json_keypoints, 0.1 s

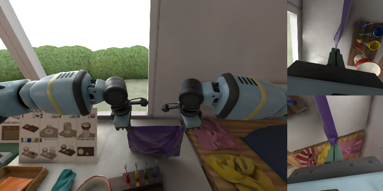R 505 -194 238, 19 -21 -96, 98 2 19, 2. L 500 67 242, 18 -10 -98, -98 -1 -18, 3. Base. Head 0 29. Camera 193 0 576, 88 0 -48, 0 -100 0
{"right": {"points": [482.0, -168.4, 353.0, 494.4, -194.4, 236.0, 515.7, -194.0, 240.2]}, "left": {"points": [478.0, 78.3, 359.4, 488.9, 66.7, 239.9, 511.0, 66.9, 244.0]}, "base": [0.0, 0.0, 0.000], "head": [0.000, 0.500]}

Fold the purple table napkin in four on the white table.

{"right": {"points": [495.4, -159.5, 373.4, 511.3, -193.8, 259.1, 530.9, -193.2, 263.4]}, "left": {"points": [492.6, 79.3, 383.5, 505.0, 67.8, 264.0, 530.1, 68.0, 269.3]}, "base": [-0.1, 0.1, 0.000], "head": [0.003, 0.500]}
